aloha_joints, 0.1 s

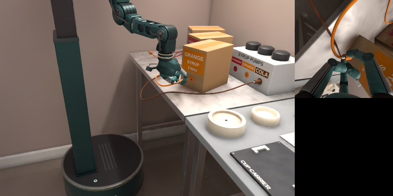R joints 67 22 65 -2 -87 -86, 326 -358 877, 58 20 -79, 75 26 61, 25, tips 0 30 106, 14 8 151, -14 8 151. Torso joints 821. Base. Camera -136 -1219 1290, 30 84 -45, 94 -34 0
[1.166, 0.382, 1.135, -0.042, -1.520, -1.494, 0.17, 0.000, 0.030, 0.106, 0.014, 0.008, 0.151, -0.014, 0.008, 0.151, 0.821, 0.000, 0.000, 0.000]

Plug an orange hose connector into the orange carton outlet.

[1.163, 0.378, 1.140, -0.045, -1.519, -1.490, 0.07, 0.000, 0.030, 0.106, -0.005, -0.003, 0.139, 0.005, -0.003, 0.139, 0.821, 0.000, 0.000, 0.000]
